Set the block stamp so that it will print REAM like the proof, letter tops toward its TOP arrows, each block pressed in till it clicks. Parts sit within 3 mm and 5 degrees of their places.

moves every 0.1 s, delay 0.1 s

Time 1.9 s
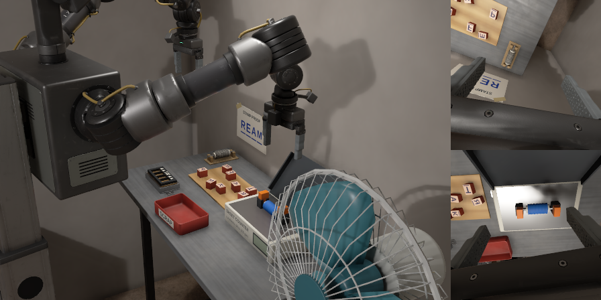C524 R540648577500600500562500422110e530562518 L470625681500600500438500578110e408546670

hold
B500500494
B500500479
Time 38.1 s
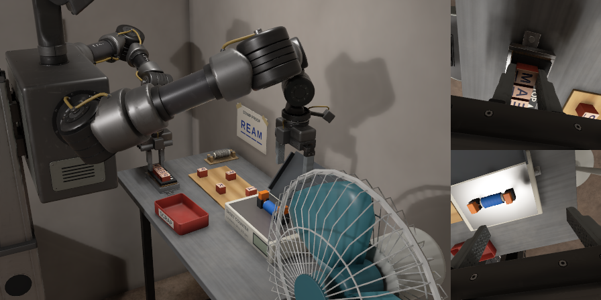C524 R543648544500600500544500410110e521562489 L443697649500600501588500548029e418600696

L500513500e502507499
L500513500e503506499
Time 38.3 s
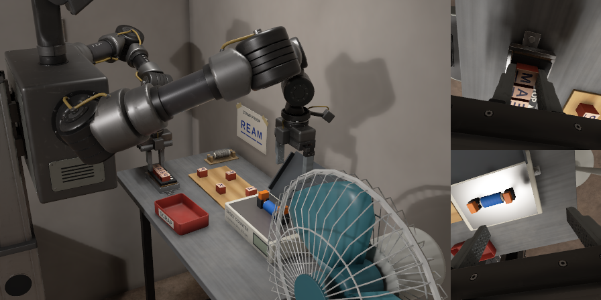C524 R543648544500600500544500410110e521562489 L443697649500600501588500548029e418600696

hold
hold
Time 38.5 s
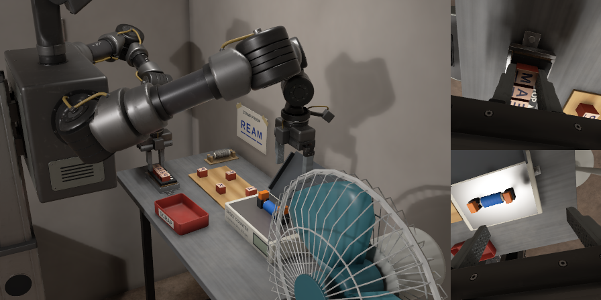C524 R543648544500600500544500410110e521562489 L443697649500600501588500548029e418600696

hold
L500509500
L500506500
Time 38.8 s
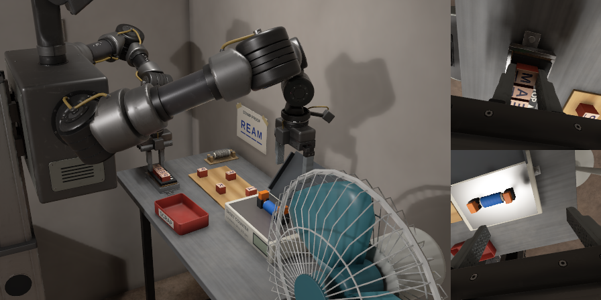C524 R543648544500600500544500410110e521562489 L443697649500600501588500548029e418600696

L500503500
L500501500499500500515
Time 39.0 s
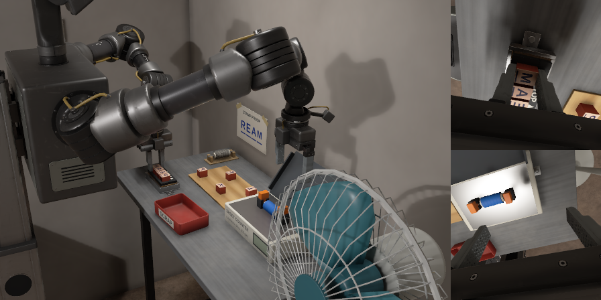C524 R543648544500600500544500410110e521562489 L443697649500600501588500548029e418600696

hold
L500501500500500500500
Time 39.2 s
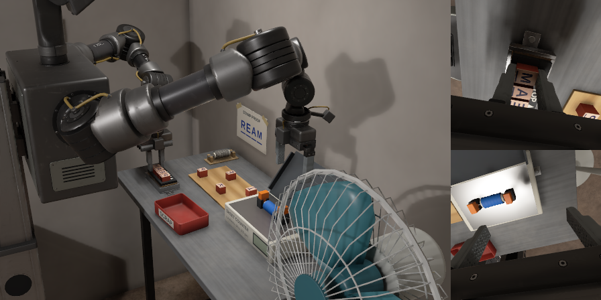C524 R543648544500600500544500410110e521562489 L443697649500600500588500548037e417600696

hold
hold
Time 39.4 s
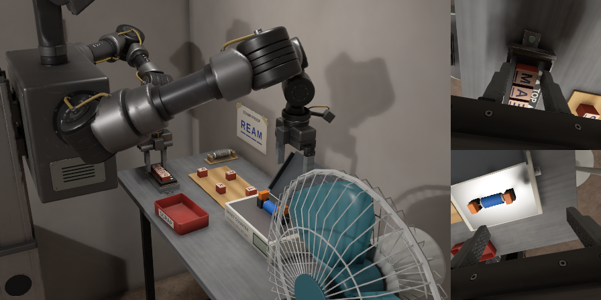C524 R543648544500600500544500410110e521562489 L443697649500600500588500548044e418600696

hold
L500487500
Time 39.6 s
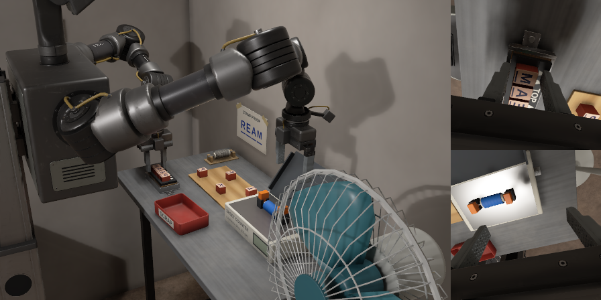C524 R543648544500600500544500410110e521562489 L443697649500600500588500548044e418600696

L500472500500500500536
L499459498
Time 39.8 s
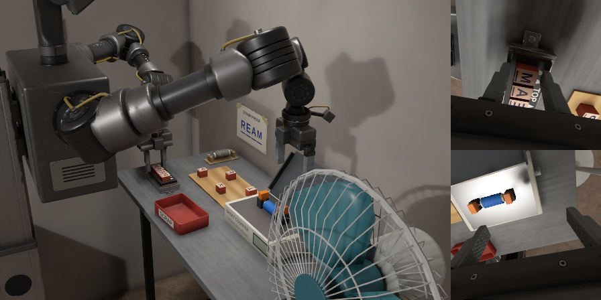C524 R543648544500600500544500410110e521562489 L443695649500600500588500548044e417599696

L497454496
L496459492e498465496
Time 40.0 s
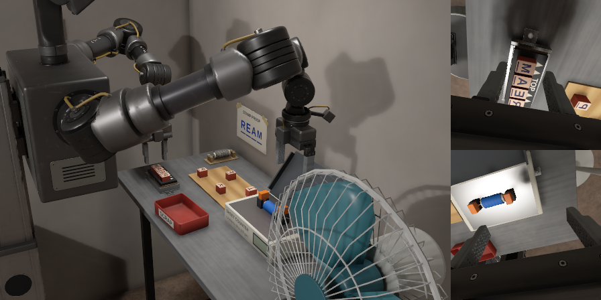C524 R543648545500600500544500410110e521562489 L443687649500600500588500548059e416592697

L495468490e501466494
L497483493e502477495
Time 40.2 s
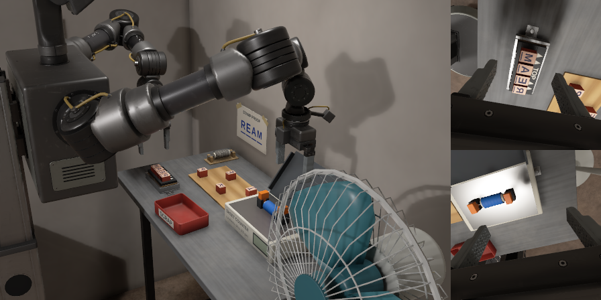C524 R543648544500600500544500410110e521562489 L442676647500600500588500548080e416582695

L499494498
hold
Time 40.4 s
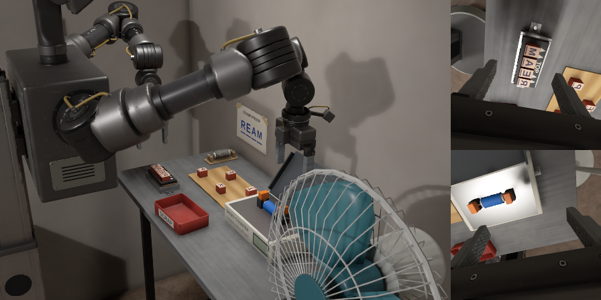C524 R543648544500600500544500410110e521562489 L441674646500600500588500548080e416579695

hold
L500500500
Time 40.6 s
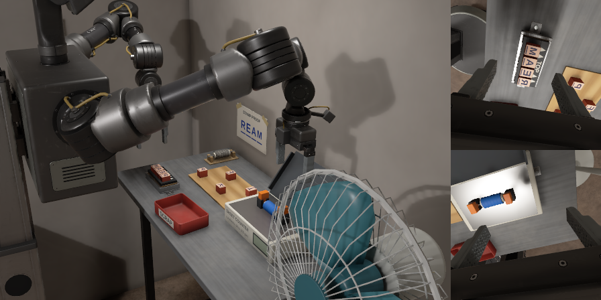C524 R543648544500600500544500410110e521562489 L441673646500600500588500548080e416579694

hold
hold
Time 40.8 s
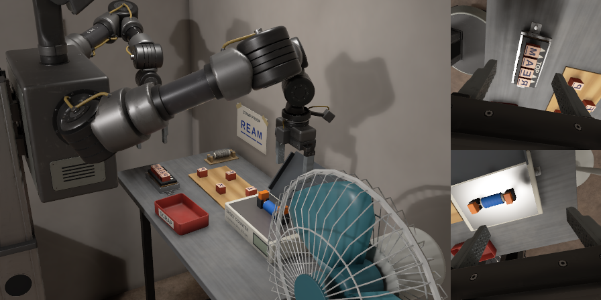C524 R543648545500600500544500410110e521562489 L441673646500600500588500548080e416579694

hold
hold
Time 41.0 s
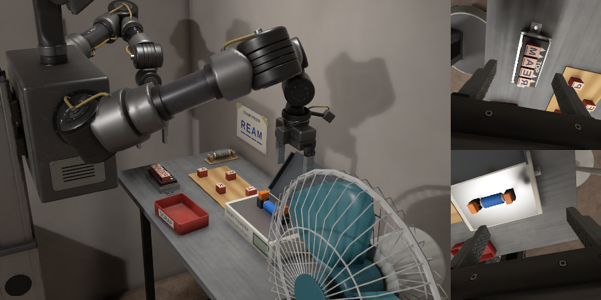C524 R543648544500600500544500410110e521562489 L441673646500600500588500548080e416579694

hold
hold
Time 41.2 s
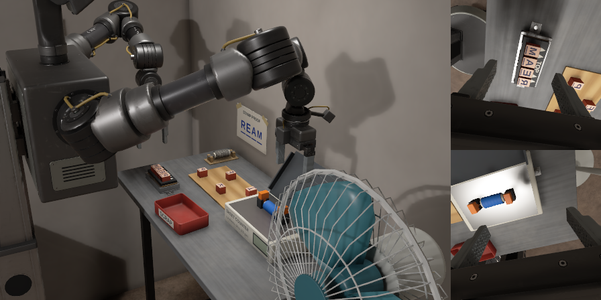C524 R543648544500600500544500410110e521562489 L441673646500600500588500548080e416579694

hold
hold
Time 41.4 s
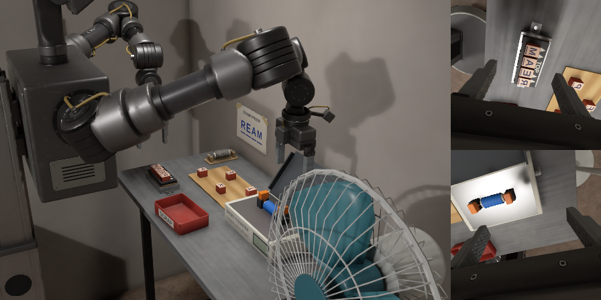C524 R543648544500600500544500410110e521562489 L441673646500600500588500548080e416579694

hold
hold
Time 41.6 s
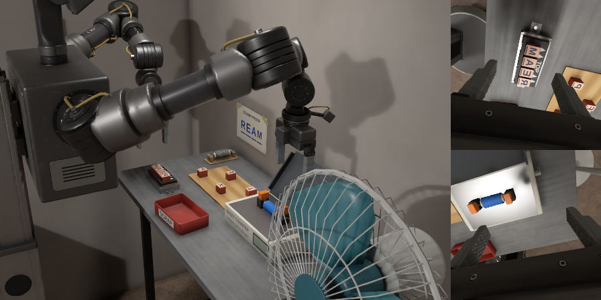C524 R543648544500600500544500410110e521562489 L441673646500600500588500548080e416579694

done
